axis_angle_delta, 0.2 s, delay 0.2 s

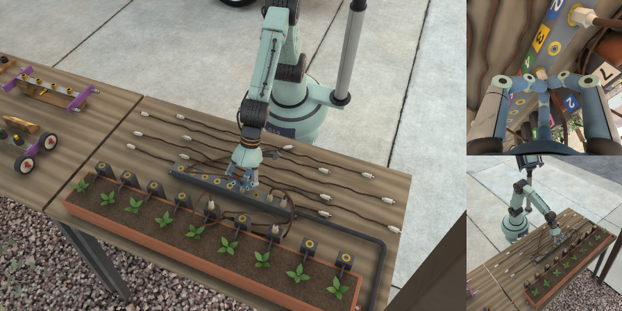R 534 52 921, 38 1 -92, 92 2 38, 2, tips 0 -4 128, 9 6 133, -10 6 134. Base. Camera 1166 354 1908, -57 -30 -77, -42 90 -3

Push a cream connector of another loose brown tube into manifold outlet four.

position: -0.1 -0.1 -1.3; rotation: -0.12 0.99 0.00 1.1; gripper: 0.0; thumb: 0.0 0.5 -0.3; index: -1.7 -1.0 -1.3; middle: 1.8 -1.0 -1.3
base: 0.0 0.0 0.0
